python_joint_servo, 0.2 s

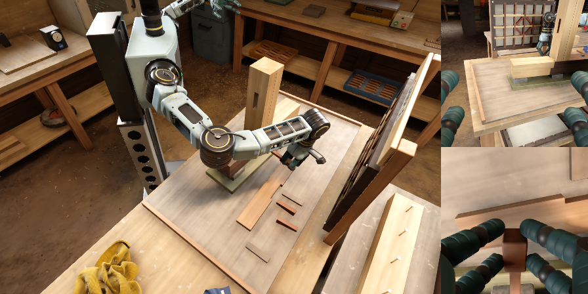R joints 71 63 -72 81 -92 91 -16, 500 -382 91, -6 11 -99, -84 -55 -1, 12, tips 19 -16 129, 19 12 128, -19 18 130, -19 -17 131. L joints 136 115 -115 101 -26 82 -156, 378 386 350, 40 -91 -13, -91 -41 3, 95, tips 19 56 131, 19 -55 131, -19 -55 131, -19 55 131. Torso joints 667. Base. Camera 170 -902 807, 8 66 -75, 99 -13 0
right.servo_j([1.236, 1.101, -1.248, 1.419, -1.597, 1.595, -0.282])
right.gripper.move(0.012)
right.move_thumb(0.019, -0.016, 0.129)
right.move_index(0.019, 0.012, 0.128)
right.move_middle(-0.019, 0.018, 0.130)
right.move_ring(-0.019, -0.017, 0.131)
left.servo_j([2.370, 2.011, -2.001, 1.763, -0.457, 1.436, -2.729])
left.gripper.move(0.095)
left.move_thumb(0.019, 0.056, 0.131)
left.move_index(0.019, -0.055, 0.131)
left.move_middle(-0.019, -0.055, 0.131)
left.move_ring(-0.019, 0.055, 0.131)
torso.move(0.667)
base.move(0.000, 0.000, 0.000)

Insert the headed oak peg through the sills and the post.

right.servo_j([1.229, 1.113, -1.245, 1.492, -1.583, 1.601, -0.328])
right.gripper.move(0.000)
right.move_thumb(0.019, 0.000, 0.122)
right.move_index(0.019, -0.008, 0.117)
right.move_middle(-0.019, -0.011, 0.116)
right.move_ring(-0.019, 0.011, 0.116)
left.gripper.move(0.096)
left.move_index(0.019, -0.056, 0.131)
left.move_middle(-0.019, -0.056, 0.131)
left.move_ring(-0.019, 0.056, 0.131)
